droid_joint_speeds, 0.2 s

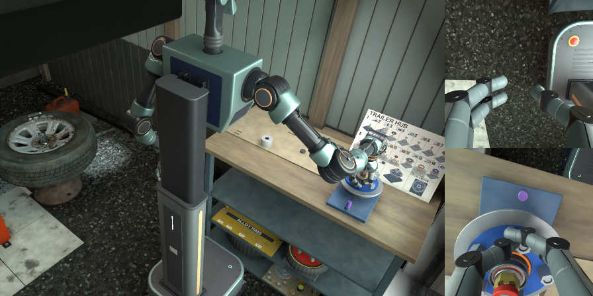R joints -4 58 87 58 -83 -110, 401 -547 978, 1 1 -100, -30 96 0, 0, tips 0 -5 143, 12 -9 139, -12 16 148. L joints -32 8 72 0 -41 89, 104 330 659, -2 12 -99, -8 -99 -12, 30, tips 0 24 145, 12 -23 147, -12 -23 147. Torso joints 886. Base. Camera -889 -730 2028, 64 45 -62, 61 -79 6

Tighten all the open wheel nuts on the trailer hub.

[0.03, -0.02, -0.01, -0.02, -0.05, 0.52, 1.00, 0.000, 0.000, 0.000, 0.000, 0.000, 0.000, 0.000, 0.000, 0.000, 0.00, 0.00, 0.00, 0.00, 0.00, 0.00, 0.76, 0.000, 0.000, 0.000, 0.000, 0.000, 0.000, 0.000, 0.000, 0.000, 0.000, 0.000, 0.000, 0.00]
